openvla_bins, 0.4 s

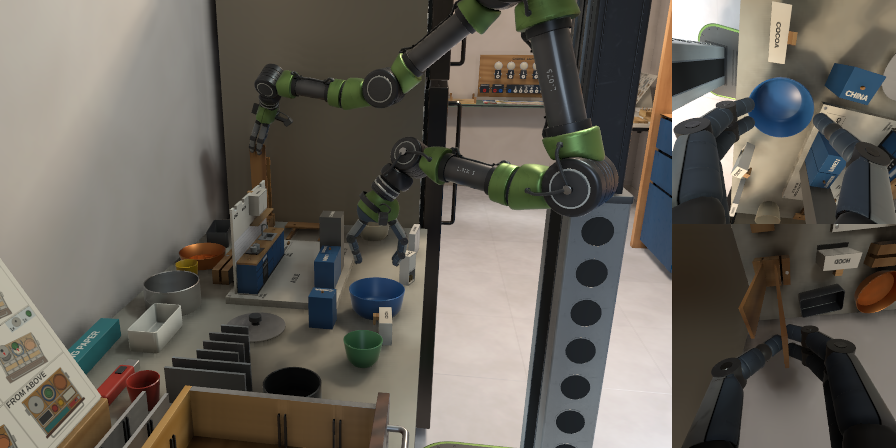R -246 -236 1846, -30 89 35, -15 32 -94, 0, tips 0 -8 145, 12 8 146, -12 8 146. L 91 74 1309, 0 95 32, -100 0 2, 65, tips 0 42 145, 12 -40 146, -12 -41 147. Base. Camera 640, 0 -95 -32

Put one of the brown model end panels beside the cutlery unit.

126 114 115 128 128 128 0 128 128 128 128 128 128 128 128 128 128 128 128 128 128 128 131 128 128 128 128 128 128 128 128 128 128 128 128
